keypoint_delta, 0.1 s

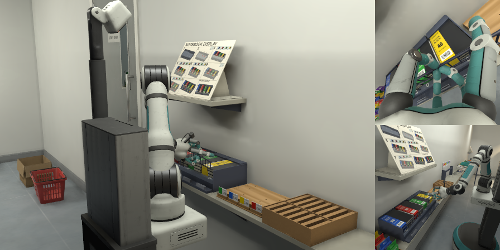R 48 487 1779, 79 43 43, -41 90 -16, 5, tips 0 -9 132, 90 -29 145, 7 8 132, -8 9 132, -89 -29 145. Base. Camera 637, 0 19 98, 100 2 0

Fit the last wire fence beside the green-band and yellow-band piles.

R500524522491503514497493514t500503498i500500500m497496497r502497497l500500500
